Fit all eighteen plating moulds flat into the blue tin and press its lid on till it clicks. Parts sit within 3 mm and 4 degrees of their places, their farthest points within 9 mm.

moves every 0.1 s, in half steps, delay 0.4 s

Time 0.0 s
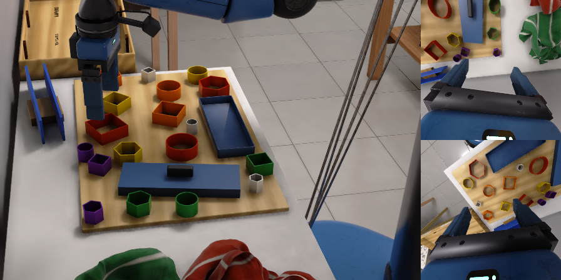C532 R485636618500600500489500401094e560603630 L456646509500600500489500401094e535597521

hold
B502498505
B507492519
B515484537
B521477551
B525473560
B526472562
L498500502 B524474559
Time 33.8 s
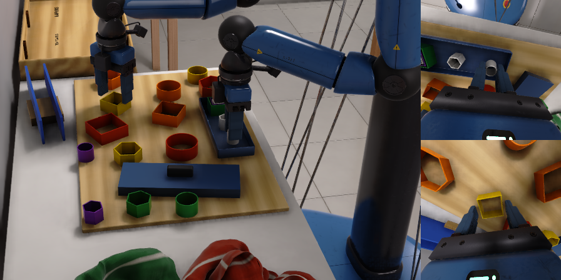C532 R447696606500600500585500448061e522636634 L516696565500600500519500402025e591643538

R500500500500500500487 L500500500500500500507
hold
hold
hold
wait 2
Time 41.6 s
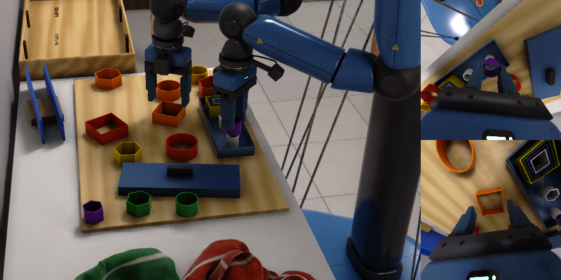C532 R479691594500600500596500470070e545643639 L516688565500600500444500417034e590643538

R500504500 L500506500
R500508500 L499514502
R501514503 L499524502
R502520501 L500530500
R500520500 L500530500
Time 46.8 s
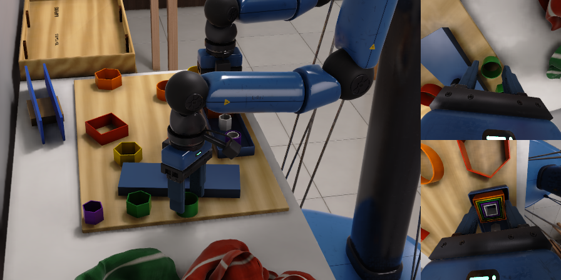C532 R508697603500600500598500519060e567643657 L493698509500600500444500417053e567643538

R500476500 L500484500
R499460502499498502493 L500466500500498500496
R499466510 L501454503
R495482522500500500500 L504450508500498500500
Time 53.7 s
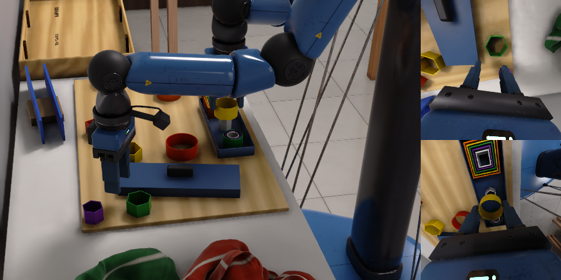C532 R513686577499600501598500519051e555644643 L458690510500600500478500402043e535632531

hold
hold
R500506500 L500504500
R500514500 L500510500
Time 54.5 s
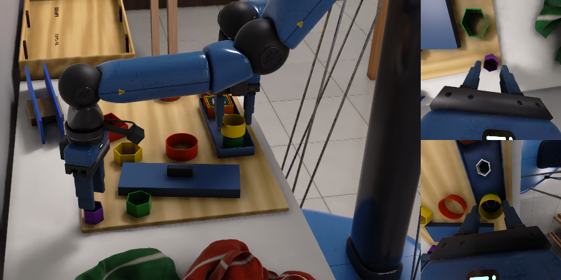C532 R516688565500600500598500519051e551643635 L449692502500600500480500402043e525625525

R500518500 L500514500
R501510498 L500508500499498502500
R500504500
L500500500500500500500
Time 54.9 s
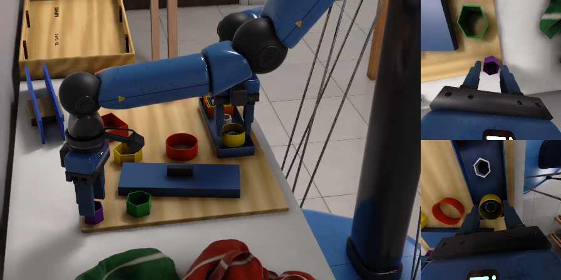C532 R516694565500600500598500519051e552643636 L449696502500600500480500402043e524624525

hold
R500500500500500500510 L500500500500500500488
R500500500500500500507
hold
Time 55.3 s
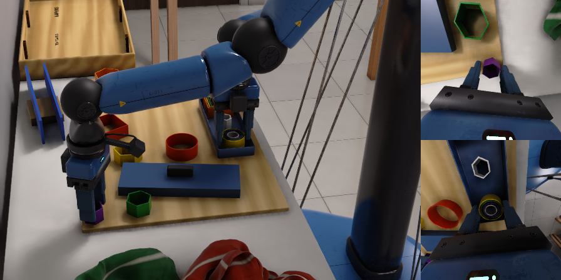C532 R516697565500600500598500519051e552643636 L449699502500600500481500402043e524624525

hold
hold
hold
R500496500 L500496500
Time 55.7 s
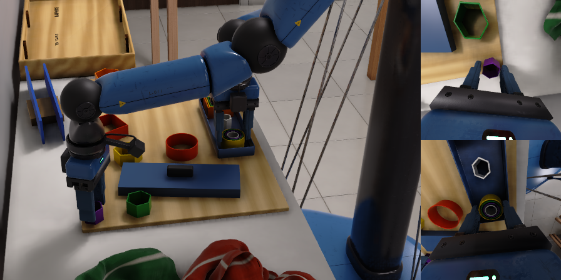C532 R516697565500600500598500519056e552643637 L449699502500600500481500402043e524624525

R500478500 L500482500500500500497
R499460502500500500511 L502466501
R495466509 L503454503
R487482521 L505450506
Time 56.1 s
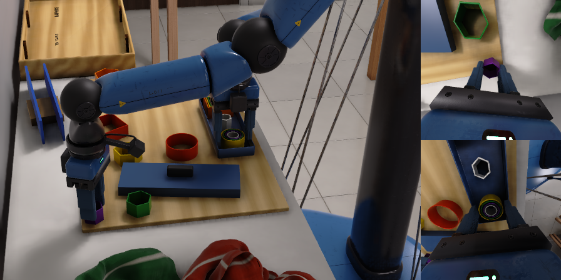C532 R516697565500600500598500519058e552643637 L449699502500600500481500402034e524624525

R477492535 L510462514500502500500
R469496547 L518478524
R463498558 L533490544501502498500
R460498563 L544494560500504500500
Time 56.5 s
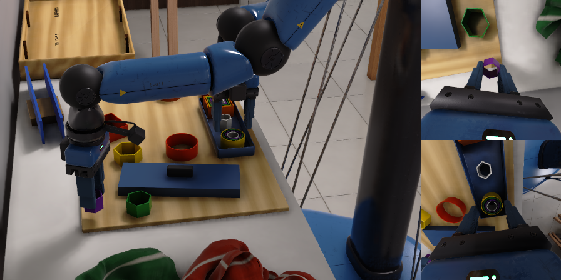C532 R515691566500600500598500519058e552643637 L449692502500600500481500402034e526625526

R459500565 L555498572500504500500
R459500565 L561498580
R458500567 L562500582500502500500
R456500566 L562500582500504500500
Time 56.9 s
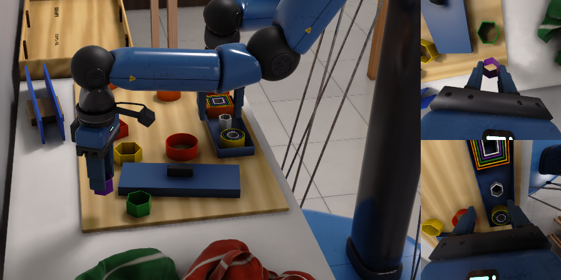C532 R507690578500600500598500519069e553644641 L455686509500600500479500402034e531629529

R457500564 L562500582501504498500
R457500564 L562502582501504498500
R457500564 L562502582
R457500564 L562500582502504501500
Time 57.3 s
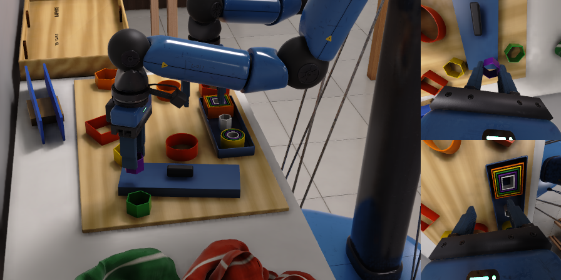C532 R498690592500600500598500519069e555644646 L468686527499600499477499403034e545638537

R457500564 L562500582
R460502563 L562500582501504498500
R464504556 L562500582
R470506543 L562502582502502501500
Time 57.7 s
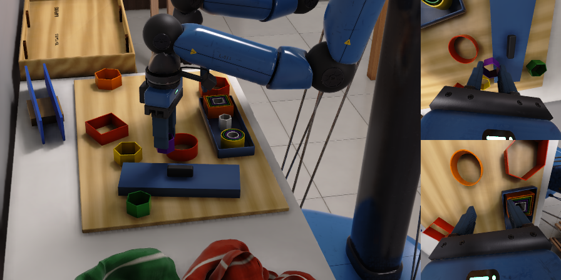C532 R489690607500600499598500519069e556644647 L482686545499600499474499403034e559642542

R480506530 L562504584502504501500
R488506517 L559504581
R493502508 L551506570501504498500
L543508557
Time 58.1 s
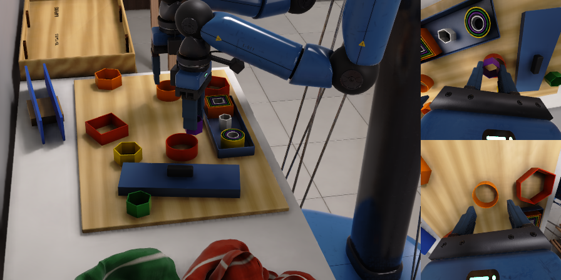C532 R480691620500600499598500519069e555644647 L496686563500600499472499404034e571644544

R500500500 L529508541503502499500
L518508524
L507506511
hold
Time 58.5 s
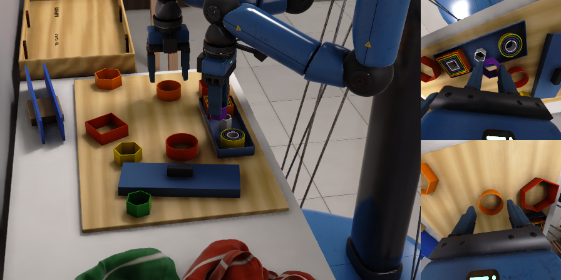C532 R478692623500600500598500519069e553644647 L509687580500600499469499405034e577644543

hold
hold
R500502500 L500504500
R501508498501498498500 L500512500
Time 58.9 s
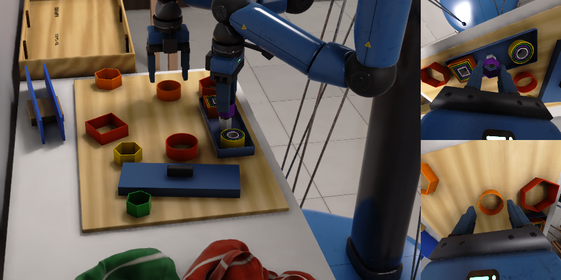C532 R478692623500600500598500519069e553644647 L512688584500600500468500405034e579644542

R501514498 L500524500
R500518500500500500500 L500530500
R500520500 L500530500
R500518500 L500526500
R500512500 L500518500
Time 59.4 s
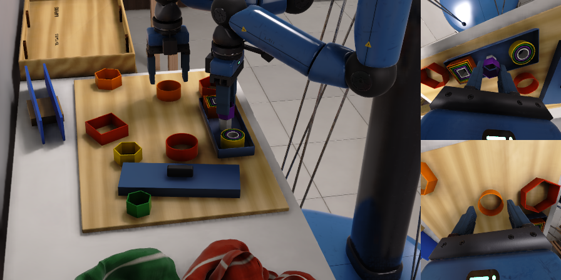C532 R478693623501600500598499520069e553644647 L512690584500600500468500405034e579644542

R500508500 L500510500
hold
L500502500
R502498501500500500487 L500500500500500500507
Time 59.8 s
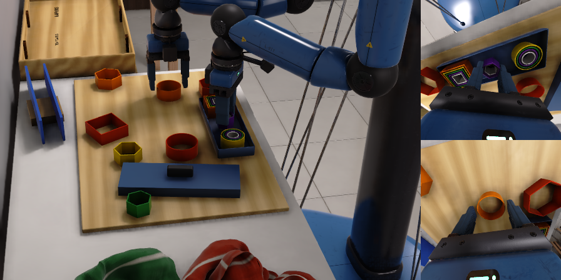C532 R478697623500600500598499520069e553644647 L512697584500600500468500405034e579644542

hold
R500500500
hold
hold
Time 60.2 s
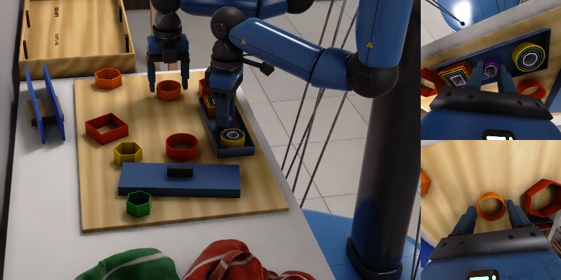C532 R478698623500600500598500520069e553644647 L512698584500600500468500405034e580644542

hold
R500498500500500500497 L500496500
R500484500 L500478500
R500466500500500500497 L499460497500502500511
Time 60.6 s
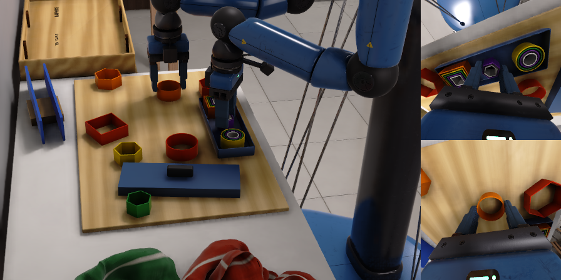C532 R478698623500600500598500520059e554644647 L512698584500600500468500405041e580644542

R501454498 L492464485500504500500
R504450495 L484478470500506500500
R509462486 L472488449500506500500
R517478474 L461494429500508500500
R529490454 L453498414500508500500
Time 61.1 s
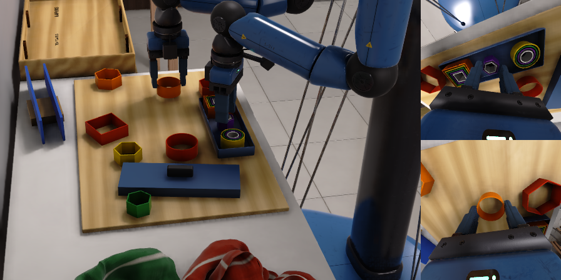C532 R478694623500600500598500520059e553644647 L512693584500600500468500405041e579644542

R540494439 L449498407498508499500
R550496426 L447500402497508501500
R555500417 L447500402497508501500
R558500413 L447500402498508499500
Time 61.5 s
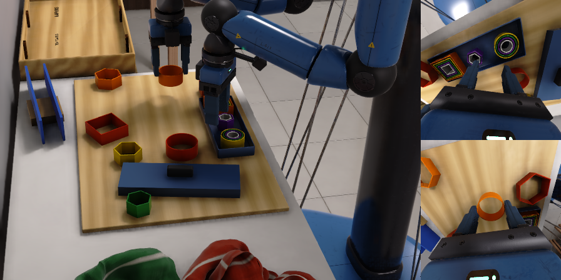C532 R480686620500600500598500520059e553644646 L506690573500600501463501407052e579644542

R558500413 L444500403500510500500
R556500413 L444500403499510502500
R556502413 L445500401497508501500
R556502413 L447502402498508499500
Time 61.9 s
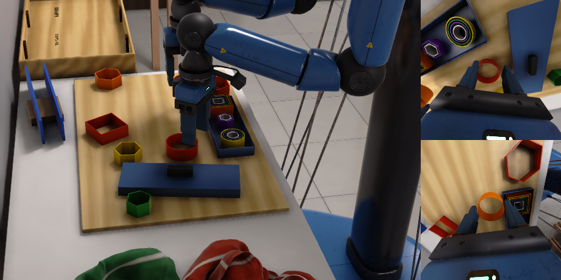C532 R490685604500600501598500520059e555644646 L494690552500600500457500410052e573644543

R556502415 L448502404498508499500
R548506425 L453504416497508501500
R540508439 L463506432499508502500
R528508458 L474506454499506502500
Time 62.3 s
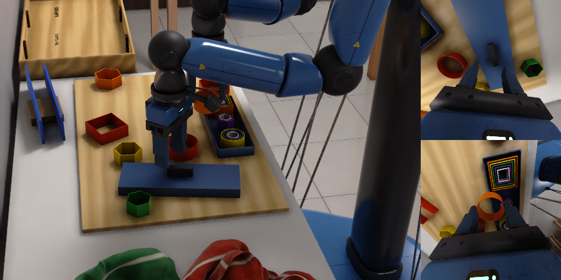C532 R503685585500600501598500520059e554644643 L482690531500600501451501413052e561642540

R516506476 L485504474
R508502488 L493502489498502499500
hold
hold
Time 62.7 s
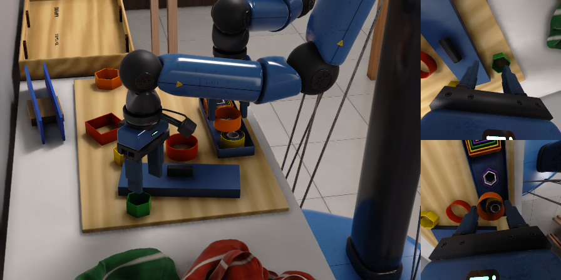C532 R514687569500600501598500520059e551643637 L472691512500600501446501416052e549639534

hold
R500506500 L500504500
R500514500 L500510500
R499524502 L500516500
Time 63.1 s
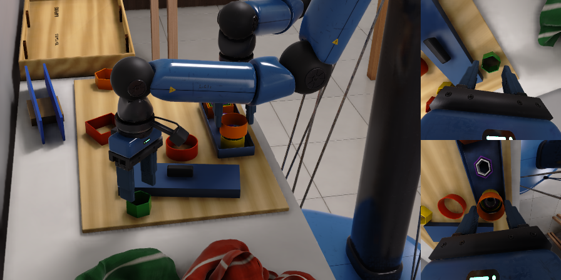C532 R516687565500600500598500520059e551643635 L470692508500600500444500417052e546638532

R500530500 L500520500
R500530500499502502500 L502524501
R500526500 L502522501
R500520500 L500514500
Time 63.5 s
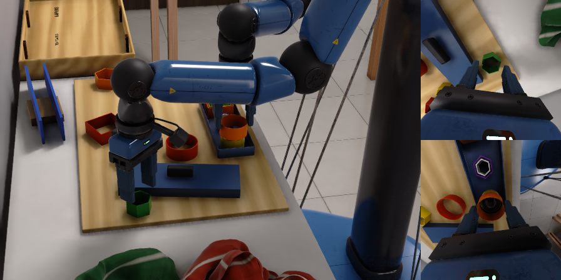C532 R516689565501600500598499520059e551643635 L470693508500600500444500417052e546638532

R500510500 L500506500
R500504500 L500502500
R500502500500500500506
hold
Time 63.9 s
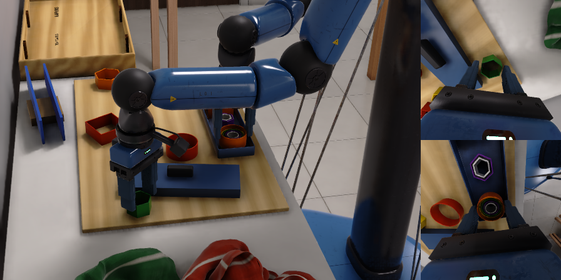C532 R516696565500600500598500519059e552643636 L470698509500600500444500417052e546638532

R500502500500500500510 L500500500500500500488
R500502500500500500507
hold
hold
hold
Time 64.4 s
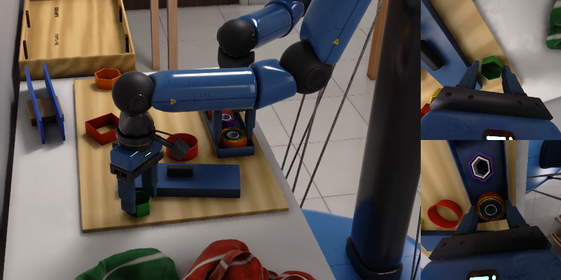C532 R516697565500600500598500519060e552643636 L470699509500600500444500417052e546638532

hold
R500494500 L500496500500500500496
R502476501 L500482500
R499460502500500500503 L500466500
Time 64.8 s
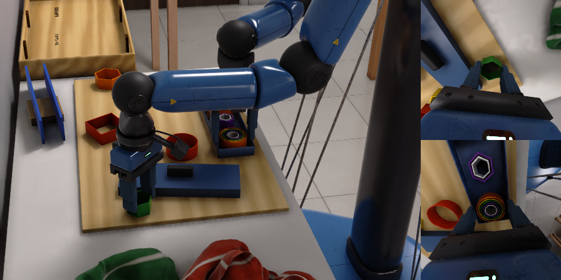C532 R516697565500600500598500519067e552643636 L470699509500600500444500417043e546638532

R488466511500498500500 L501454503
R474482523500496500500 L502450507500498500500
R458494539500496500500 L508462515
R444496552500496500500 L513478525500496500500
